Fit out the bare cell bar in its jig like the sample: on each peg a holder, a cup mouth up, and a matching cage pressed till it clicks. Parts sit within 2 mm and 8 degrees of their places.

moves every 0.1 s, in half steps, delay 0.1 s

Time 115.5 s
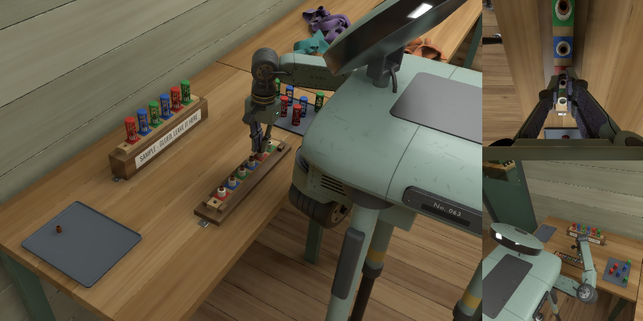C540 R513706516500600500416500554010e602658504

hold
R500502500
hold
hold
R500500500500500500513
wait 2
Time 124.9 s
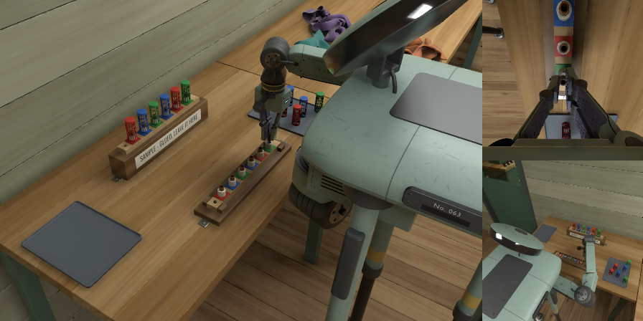C540 R520703526500600500416500554009e606657500

hold
R500504500
R497506500
R497508500
R500510500
R501510499
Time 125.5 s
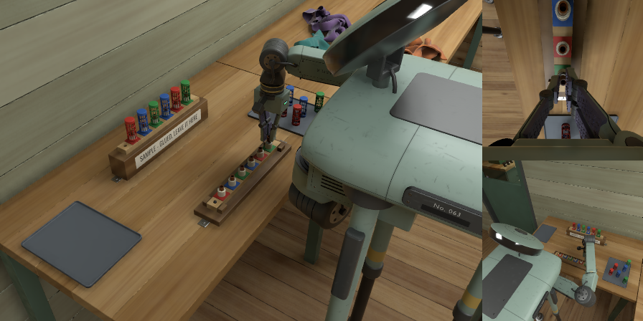C540 R520705526500600500416500554009e606657501

R500510500
R500508500
R500508500
hold
R500502500
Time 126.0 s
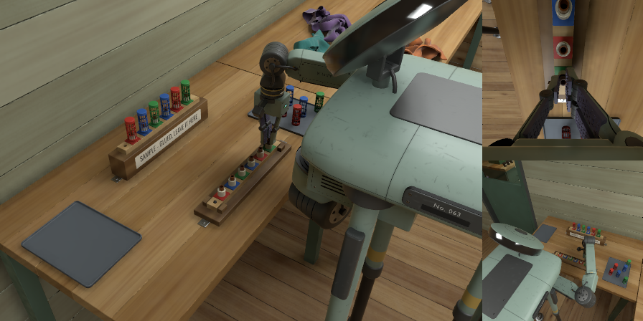C540 R520707526500600500416500554009e606658501

hold
hold
R500500500500500500514
hold
hold
hold
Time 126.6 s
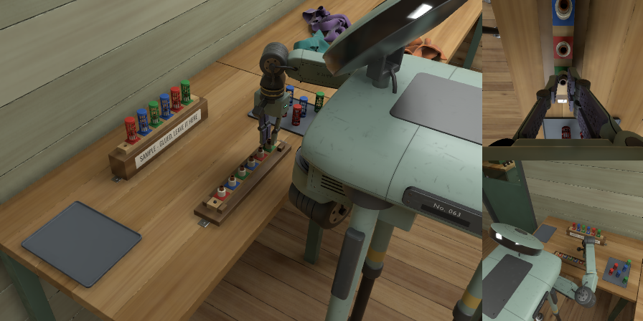C540 R520707526500600500416500554023e606658501

hold
hold
R500490500
R500470503
R509456517500496500519
R522456539500486500500
